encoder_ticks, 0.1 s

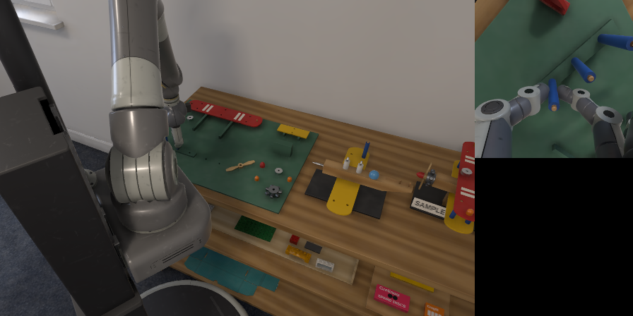R joints -62 40 -1 113 -2 27 -26, 302 452 818, 1 7 -100, 25 97 7, 7, tips 0 -18 176, 30 115 165, 0 13 177, -30 116 164. Torso joints 773. Base. Camera -50 -518 1636, 40 63 -67, 84 -55 -2
1341,2508,2034,3331,2030,2351,1755,7,0,-18,176,30,115,165,0,13,177,-30,116,164,773,0,0,2048

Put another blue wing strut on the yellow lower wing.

1340,2491,2033,3336,2025,2366,1753,0,0,-7,172,30,107,170,0,-2,171,-30,109,169,773,0,0,2048
